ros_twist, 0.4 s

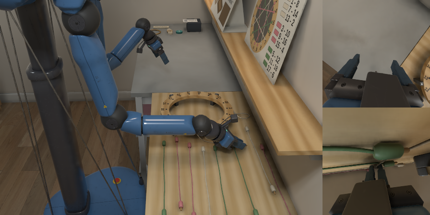R 630 -233 780, 78 15 -60, -18 98 0, 13. L 388 403 904, 42 20 -89, 37 -93 -3, 94. Base. Camera 215 -1175 1578, 9 84 -53, 99 -12 -2

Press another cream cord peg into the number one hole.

right_twist: {linear: {x: -0.016, y: 0.053, z: 0.111}, angular: {x: -0.52, y: 0.18, z: 0.47}}
right_gripper: {position: 0.000}
left_twist: {linear: {x: 0.000, y: 0.000, z: 0.000}, angular: {x: 0.00, y: 0.00, z: 0.00}}
left_gripper: {position: 0.094}
cmd_vel: {linear: {x: 0.000, y: 0.000}, angular: {z: 0.000}}
